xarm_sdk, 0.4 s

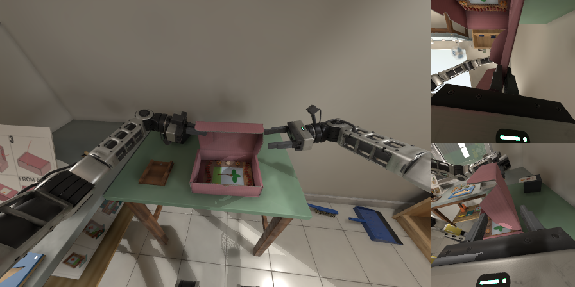R 538 -159 178, 2 98 -22, 100 -2 -2, 70. L 549 79 189, 2 -98 -20, 97 -2 22, 7. Base. Head 4 41. Camera 124 6 504, 75 5 -66, 7 -100 0
right.set_servo_cartesian([538.0, -159.2, 177.6, -176.0, -77.4, 85.0])
right.set_gripper_position(544)
left.set_servo_cartesian([548.9, 78.7, 189.5, 132.7, 72.5, 42.6])
left.set_gripper_position(53)
base.move(0.0, 0.0, 0.0)
head.move(3.9, 41.2)

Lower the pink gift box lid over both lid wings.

right.set_servo_cartesian([489.6, -170.3, 123.9, -180.7, -77.5, 90.9])
left.set_servo_cartesian([511.6, 80.7, 171.6, 108.4, 55.4, 20.4])
left.set_gripper_position(1)
